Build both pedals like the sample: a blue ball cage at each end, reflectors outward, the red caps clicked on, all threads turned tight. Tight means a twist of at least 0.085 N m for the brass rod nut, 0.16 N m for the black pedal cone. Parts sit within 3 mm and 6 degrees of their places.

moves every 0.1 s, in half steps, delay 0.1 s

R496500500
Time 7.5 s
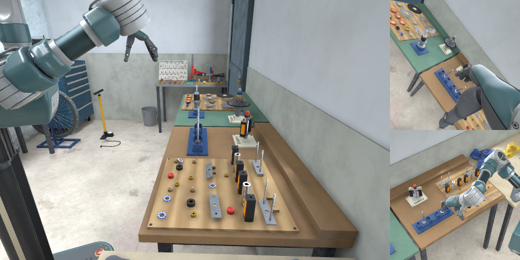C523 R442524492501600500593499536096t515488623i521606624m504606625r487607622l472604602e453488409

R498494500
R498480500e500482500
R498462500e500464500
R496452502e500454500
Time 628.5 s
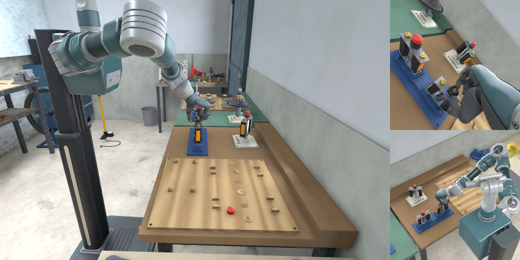C523 R503586465500600499597500524009t516530607i518562608m507545563r490543556l478542550e469500384

R491500504500616500500e552526593
R492500506498616501500e545522594
R494500507498612501500e537520589
R494498507498576501500
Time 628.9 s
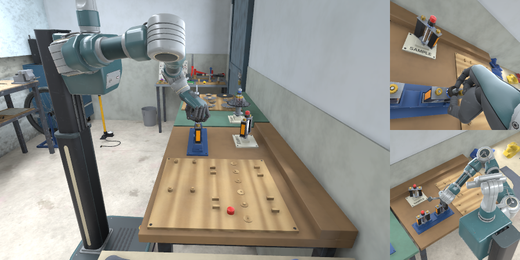C523 R502586465501600499584499446009t516530607i518562608m507545563r490543556l478542550e480505402

R496498506498532501500
hold
hold
R501498506499486503500t502503499i501495498
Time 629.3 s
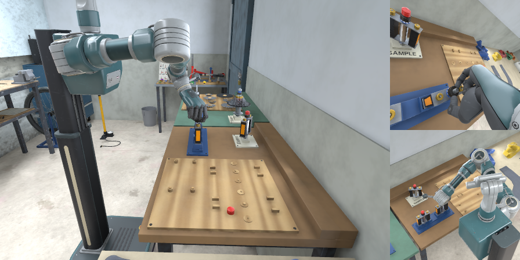C523 R501586466501600499570498428009t516530607i518562608m507545563r490543556l478542550e482507409

R505498506499464503500t500501500i500499500
R505498506501430502500t500499500i500501500e481478454
R505498506500400500500t500498500i500501500e468472427
R502498504500384500500t501497499i500501499e455474406
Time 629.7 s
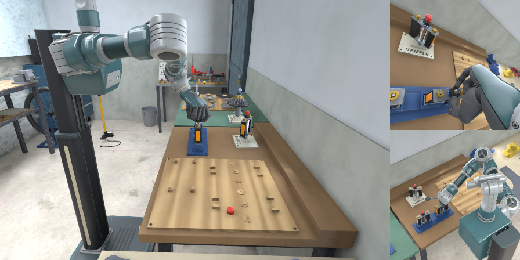C523 R502586466501600499590499456011t515529607i518564609m507545563r490543556l478542550e481504405

R500498500498382501500i500502499
R497498499498382501500t500497500i500503500e444478411
R498498501500384500500
R499498503502400499500t500499500m500500502r500499502l500499501e462456465
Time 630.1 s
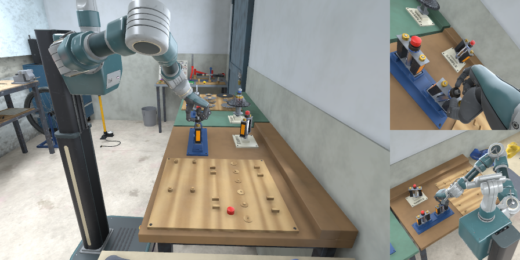C523 R502586466500600498593500538015t516526607i518567608m507545563r490543556l478542550e471499387

R499498503503416501500t501501500m500499506r500497503l501497503
R498500505501426502500i499501500m500500506r500498506l500499504
R500498504501444502500m500500506r500499504l500499503e502416565
R502496504502466499500m500500505r500500503l501500505e502442552
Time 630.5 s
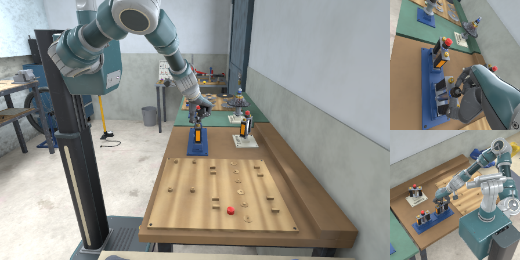C523 R502586467500600498555501583015t516526607i518568608m507544569r490540560l478540554e466487387

R503496501501478497500m500499504r500500502e501484517
R500498500501480497500r500500502l501500504e500518485
R495500504500480500500r500500502l500500502
R494500505500480500500r500500502
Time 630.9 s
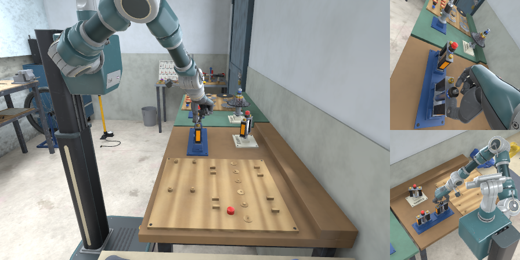C523 R503585466501600499540500591015t517526607i517568608m507543574r490540564l479539559e466481392

R496498502500482500500m500500501r500500502
R498498501500482500500e497568455
R497498503500482500500
R497500503500480500500
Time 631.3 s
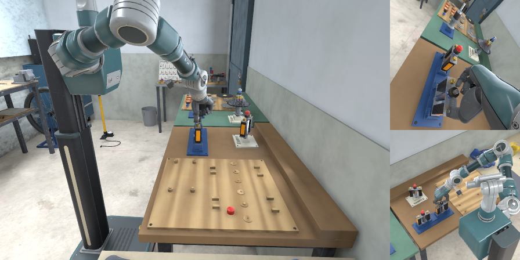C523 R503585467501600499528500596015t517526607i517568608m507543574r490540566l479539559e466493382

R497500503500480500500e496548478
R497500503500482500500
R499498503500474500500e498558481
R499498503500446500500e506596489
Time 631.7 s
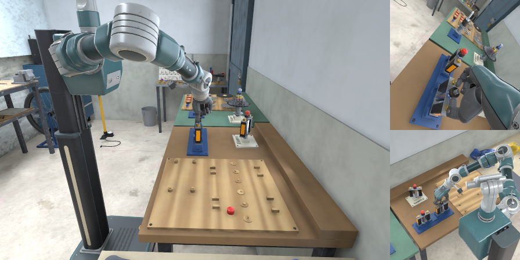C523 R503585467501600499514501599015t517526607i517568608m507543574r490540566l479539559e466502378

R498502501498420501500e519608509
R498502501500400500500
R498498505500390500500
R496498506500416500500
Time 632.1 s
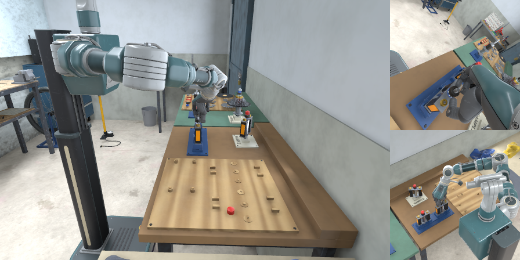C523 R503586467501600500457501590015t517526607i517568608m507543574r490540566l479539559e469520380

R495498504500460500500
hold
hold
hold
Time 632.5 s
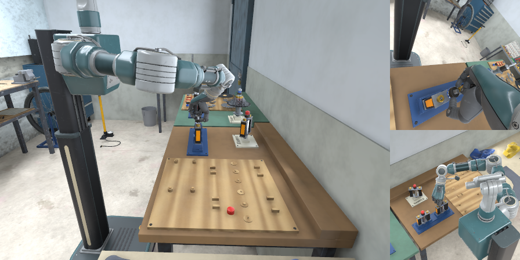C523 R503585467501600500433500575015t517526607i517568608m507543574r490540566l479539559e474523388

hold
hold
R499502503
Re502496504
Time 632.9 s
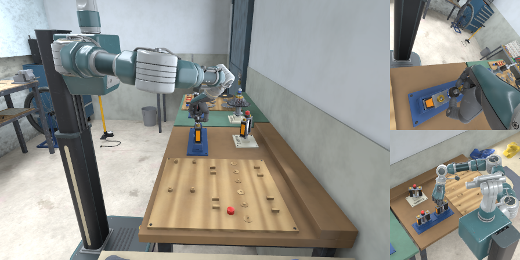C523 R503585467501600500434500575015t517526607i517568608m507543574r490540566l479539559e474523388

hold
hold
hold
R497500503498506501500t501504500i501496500
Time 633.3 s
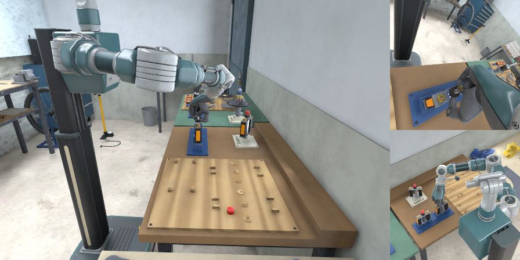C523 R503586467501600500434501575015t517526607i517568608m507543574r490540566l479539559e474523388

R495500504498518501500t501505500i501495500
R497502503499556498500i501495500
R498500501499592498500t500498500i500495500e457482436
R496498500500600500500t500498499i500499499e460462441
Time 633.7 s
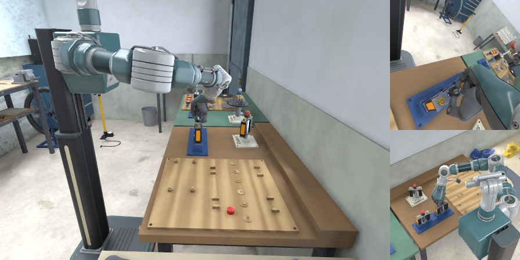C523 R503586467501600499456502590010t517529607i518563608m507543574r490540566l479539559e472522385

R498498501502588499500t501502498i500496498m500500499r500500499e467450458
R501500502502578499500t501508497i501493496m500500497r500500497l500500497
R502498499500570500500t501510496i502490495l501500497
R498498501500564500500m500500497r500500497
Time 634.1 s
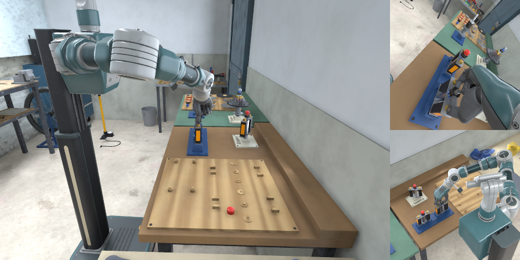C523 R503586467501600499516501599009t517529606i518562607m507543572r490540564l478539558e465513376

R496498502500560500500t501510496i502489495m500500497r500500497l501501498e497454503
R496498502500556500500m500500497l501500498
R495500503500560500500m500500497r500500497l500500498
R495500503500570500500m500500497l500500498
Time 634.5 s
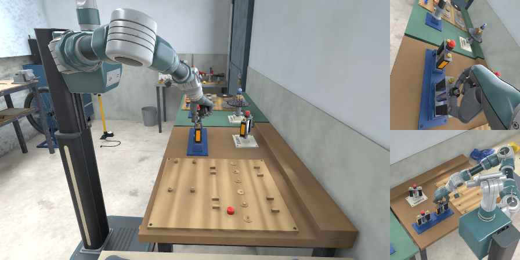C523 R503586467500600499554501584009t517530607i518562608m507543569r490540561l479540555e464505376

R496500502500578500500m500500497r500501497l500500498
R496500502499588498500e524538524
R496500502499604498500m500500497l500501498
R497500503500618500500e557534580
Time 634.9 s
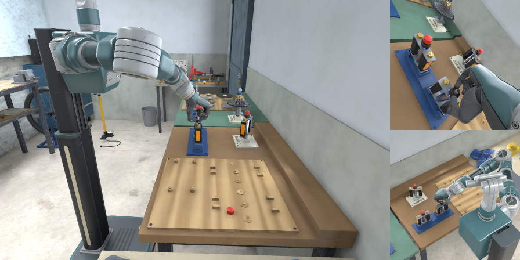C523 R502586466501600499592500540008t517530607i518563608m507543565r490541558l479540553e466512377

R497500503498624501500m500501498r500501499
R497500503498624501500e556534602
R495500504498624501500e549510605
R495498504498602501500t503509495m500501500r499501499l500501499e538480591
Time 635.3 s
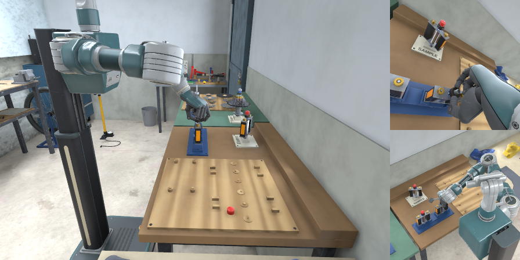C523 R502586466501600500590499456009t516530607i518563608m507544563r490541557l478541551e478519395

R495498504496556500500
hold
R497498503
hold
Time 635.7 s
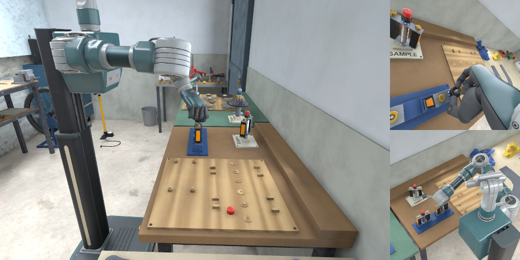C523 R502586466501600499569498428009t517530607i518563608m507545563r490542556l478542551e482517406

R497498503499494503500t501505497i501494497e498494496
R497498503501478502500t500501500i500499500e495486489
R500498504500452500500t500499500i500501500
R501500502498418501500t500498500i500501500e478468442
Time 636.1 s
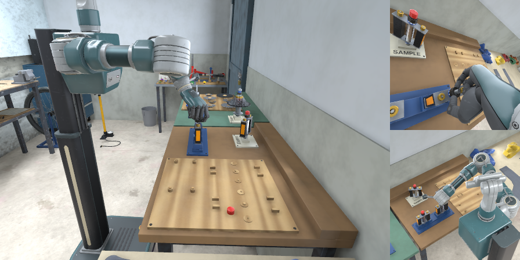C523 R502586467501600499576499436010t517530607i518564609m507545563r490542556l478542551e482516406

R499500503498392501500t500497500i500501499
R497500499500382500500t500497501i500502500e448470403
R497500499501382502500t499496500i500503500
R500498500501382502500t500499500i500503500m500499504r500498502l500499501e441470415
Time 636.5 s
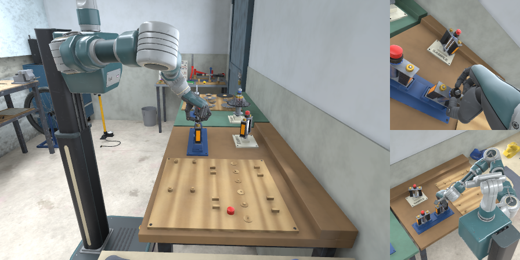C523 R502586467501600499600499505014t517526607i518566608m507545563r490542556l478542551e475509391

R500498504500388500500t500501499m500498507r500498506l501498505
R500498504502404499500m500498507r500499505l500499504e469454470
R497500503503416501500i499500499m500500506l501498504
R499500503501428502500m500501504r500500502l501498503e499410536
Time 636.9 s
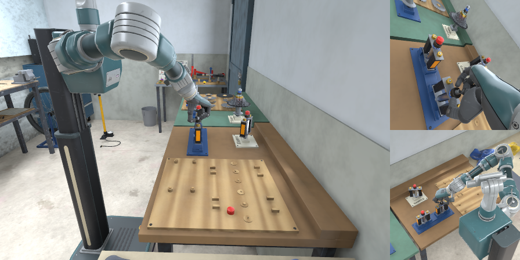C523 R502586467500600498570501572014t517526607i518568608m507543570r490540561l478540555e466502379

R503498503502446499500l501499503
R503496503501462497500m500500502r500500502e504468522
R501498502499466498500r500500502
R498500501500466500500r500500502l500500502e497572460
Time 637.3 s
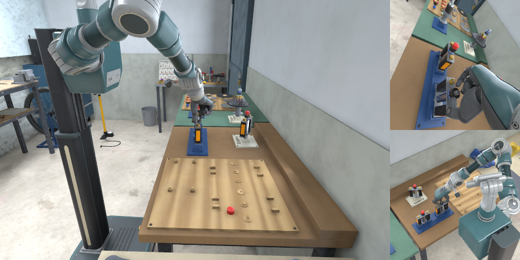C523 R503586467501600499539501592015t517526607i517568607m507544574r490540563l479539558e467488385

R497500503501464502500r500500502
R497500503500464500500e495584465
R496500506500452500500e502598479
R497500503500430500500e507616492
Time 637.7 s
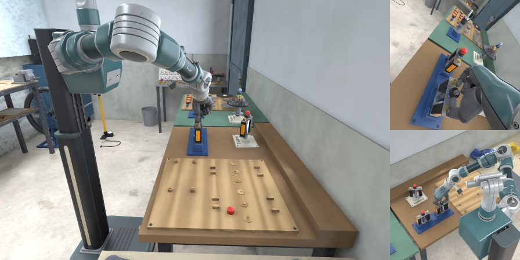C523 R503586467501600499514501599015t517526606i517568607m507543574r490540565l478539560e466503378

R498500501500410500500e521598521
R498500501500396500500
R498498505500394500500
R496500506500428500500
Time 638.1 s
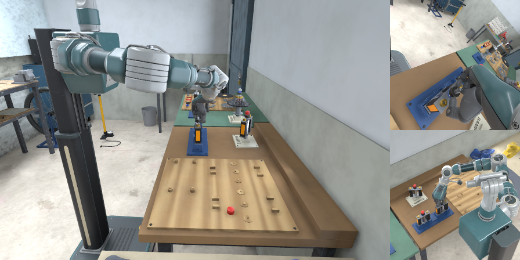C523 R503586467500600499451501587015t517526607i517568607m507543574r490540566l478539560e470521382

R495498504500470500500
hold
hold
hold
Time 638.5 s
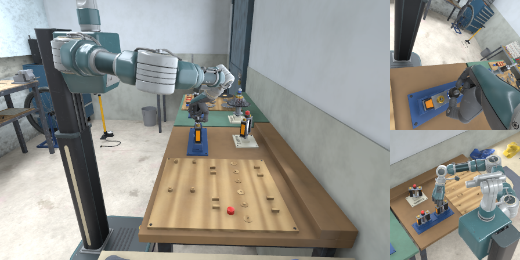C523 R502586467500600500433500574015t517526607i517568607m507543574r490540566l478539560e474524388

hold
R499502503497506499500t501505500i501495500
R501502502497520499500
R500500500499558498500t500503500i500495500e474488457
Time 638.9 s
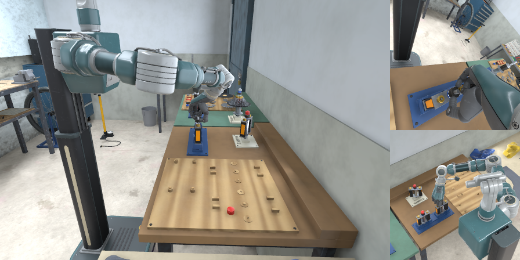C523 R503586467500600499436501577011t517528607i518565608m507543574r490540566l478539560e474524388

R498500501499594498500t500497500i500498500
R497498499502598499500t500501499i500497499l501501499e460462441
R498498501502586499500t501506497i501493497m500500497r500500497l501500497
R501500502499578498500t501511495i502491495l501500497e477446473
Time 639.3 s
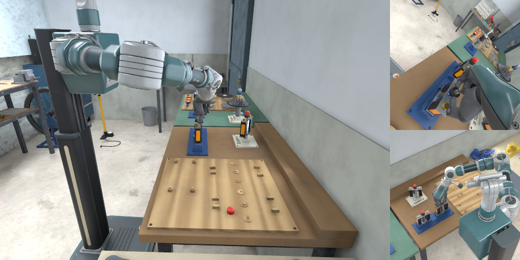C523 R503586467501600499489501599011t517528607i518564608m507543574r490540565l479539559e468519378

R499500503500572500500t501509496m500500497r500500497l501500497
R496498502502564499500t502511496i502490496m500500497r500500497l501500497
R496498502502558499500m500500497e496458502
R495500503500556500500t502510496m500500497r500500497l500500498
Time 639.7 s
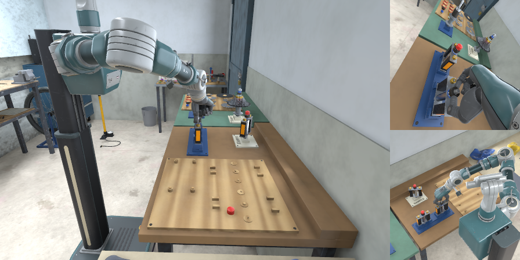C523 R503586467501600499537501593009t517530606i518563608m507543569r490540561l479539555e464509375

R495500504498560501500m500500497r500501497l500500498
R495500504500570500500
R495500504500578500500m500500497r500501498l500501498
R497500503500588500500
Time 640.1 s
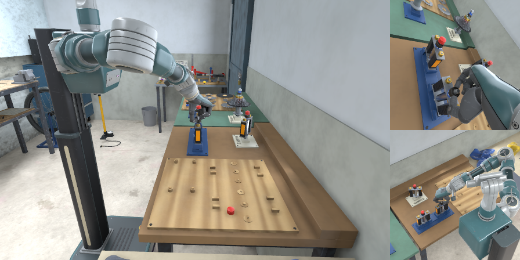C523 R503586466501600499574500567008t517530607i518563608m507544566r490541558l479539553e464509375

R497500503500604500500e541536551
R495500504499618498500m500501499r500501499l500501499
R498500505497624499500e562532597
R498500505498624501500
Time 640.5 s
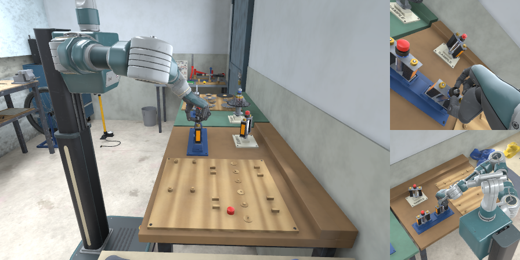C523 R502586466501600499600499498009t516530607i518563608m507544564r490541557l478541551e472517384

R496500506498624501500m500501499r499501499l500501500e549512605
R498500505497602499500e537478595
R498498505496556500500
hold
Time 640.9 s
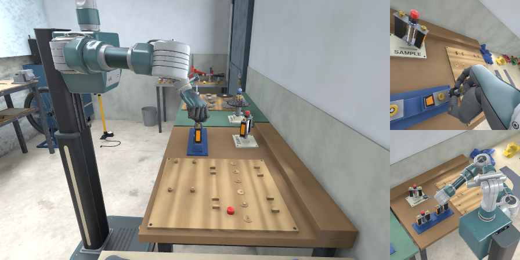C523 R502586466502600499571498430009t516530607i518563608m507545563r490542556l478542551e482518404

hold
R498500501500500500500
hold
hold
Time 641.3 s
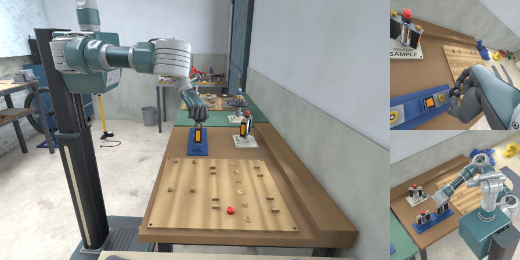C523 R502586466502600500569498428009t516530607i518563608m507545562r489542556l478542551e482518406

hold
R499500503497486503500t503509496i501491495r500501500e499476498
R500500504497466503500t501504498i500496498e496460491
R502500504498430501500t499500500i501500500r500499500
R501500502498400501500t499499500i500501500r500499500
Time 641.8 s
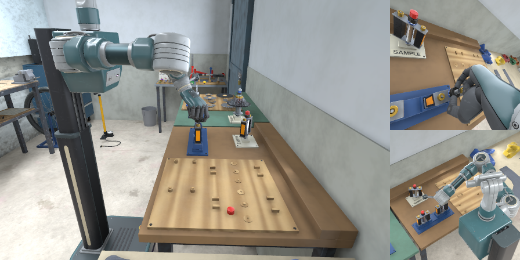C523 R502586466501600499577498436009t517530607i518563608m507545562r490543556l478542551e482513405

R500498500498384501500t500498500i500502500
R500500500498382501500t500497500i500502500e446476402
R500500500498380501500t499496500i500503500
R498498501498382501500e446466426
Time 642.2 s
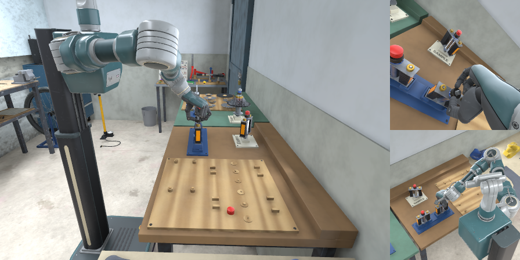C523 R503586467501600499600499506013t517527607i518565608m507545562r490542556l478542551e474508388

R498498501501400502500t500499500i500502500m500499503r500499502l500499501
R499498503501418502500t500501499m500499506r500497503l500500503e478450486
R500502504501428502500t501501499i500500499r500499506l500499504e494430520
R500498504502438499500i499500499m500500506l501497504
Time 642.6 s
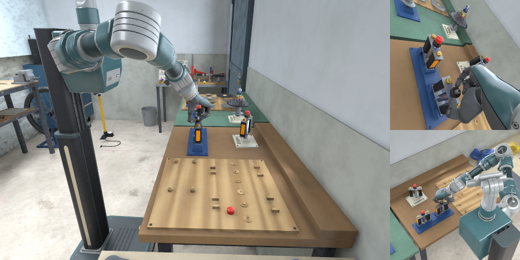C523 R502586466500600498570501571016t516525607i518568608m507544566r490540558l478541552e466500379

R502496504502452499500t501501500m500500505r500499503l501498504e504444533
R502498504502462499500m500499505r500500502l501499504e502494504
R499500503500464500500r500500502l501500502
R496500502500464500500r500500502l500500502e496582458
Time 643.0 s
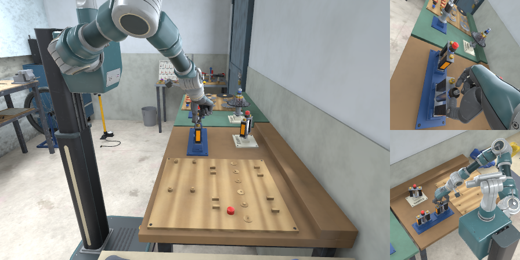C523 R503586467501600499540501592015t517526606i517568608m507544573r490539563l478539558e467489385

R497498503500462500500r500500502l500500501e494588459
R497500503500458500500e498592472
R496500506500438500500e506610489
R497500503500418500500
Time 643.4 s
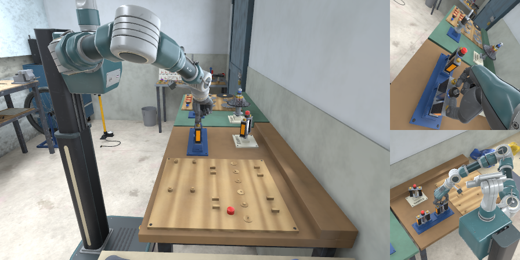C523 R503586467501600499514501599014t517526606i517568608m507543574r490540566l478539560e466506378

R498502501500400500500e532580540
R497498503500390500500
R495500504500412500500
R497498503500456500500
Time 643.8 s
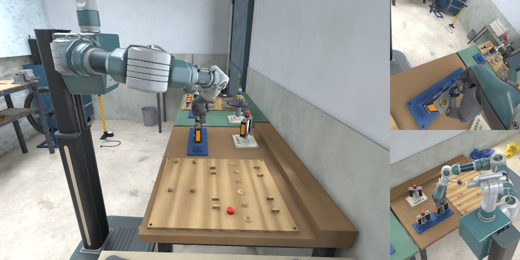C523 R503586467501600499449501586014t517526606i517568608m507543574r490540566l478539560e472522384

hold
hold
hold
hold
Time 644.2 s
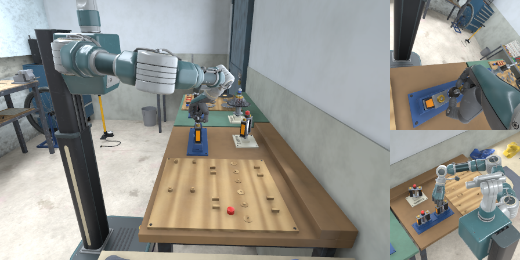C523 R502586467501600500434501575014t517526606i517568608m507543574r490540566l478539560e474524388

R498498505498504501500t500503500i500497500
R497498503498518501500t500505500i501495500
R498500501499556498500
R499500498499594498500t500499500i501495500e456478434
